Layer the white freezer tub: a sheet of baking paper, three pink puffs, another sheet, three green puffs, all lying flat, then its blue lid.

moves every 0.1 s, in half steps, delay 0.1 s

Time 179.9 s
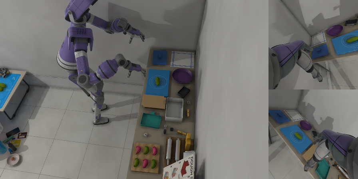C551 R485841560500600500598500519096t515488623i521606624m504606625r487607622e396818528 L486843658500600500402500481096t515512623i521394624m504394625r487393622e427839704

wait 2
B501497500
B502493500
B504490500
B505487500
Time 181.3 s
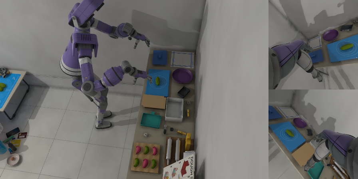C551 R497841539500600500598500519096t515488623i521606624m504606625r487607622e409818507 L498843637500600500402500481096t515512623i521394624m504394625r487393622e439839683

B512466500
B512464500
B513463500
B514462500
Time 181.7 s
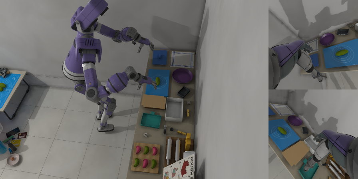C551 R505841524500600500598500519096t515488623i521606624m504606625r487607622e417818492 L506843623500600500402500481096t515512623i521394624m504394625r487393622e447839668

B513462500
B513462501
B514461501
B514461500
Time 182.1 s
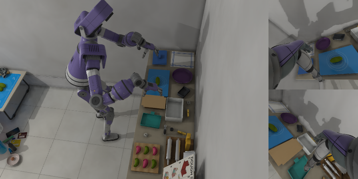C551 R514841509500600500598500519096t515488623i521606624m504606625r487607622e426818477 L515843608500600500402500481096t515512623i521394624m504394625r487393622e456839653

B514461500
B513462500
B513463500
B512465500
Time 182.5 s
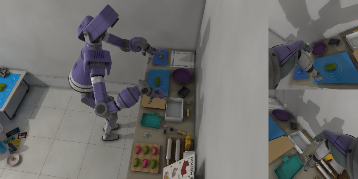C551 R523841495500600500598500519096t515488623i521606624m504606625r487607622e433818465 L524843594500600500402500481096t515512623i521394624m504394625r487393622e463839641

B512466500
B512467500
B511469500
B510471500
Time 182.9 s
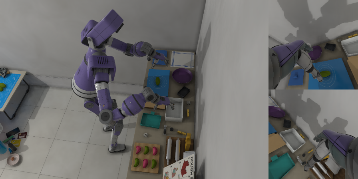C551 R532841480500600500598500519096t515488623i521606624m504606625r487607622e443818448 L533843579500600500402500481096t515512623i521394624m504394625r487393622e473839624

B509473500
B508475500
B508478500
B507481500
